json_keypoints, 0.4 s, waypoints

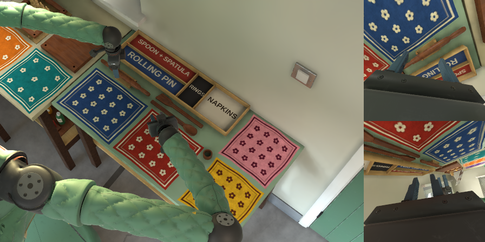R 615 -349 156, 58 57 -58, -69 72 3, 30. L 774 -74 130, 0 0 -100, 89 45 0, 77. Base. Camera -161 -813 1809, 43 19 -88, 42 -91 0
{"right": {"points": [546.1, -417.3, 226.0, 632.2, -366.5, 155.2, 598.1, -330.6, 156.8]}, "left": {"points": [774.0, -74.0, 250.2, 817.5, -52.4, 130.3, 730.8, -95.9, 130.2]}, "base": [0.0, 0.0, 0.000]}

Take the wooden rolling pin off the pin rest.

{"right": {"points": [543.9, -399.8, 236.7, 614.9, -355.4, 147.3, 577.6, -322.8, 147.5]}, "left": {"points": [783.1, -76.7, 236.5, 828.5, -63.2, 116.6, 738.2, -89.5, 116.3]}}
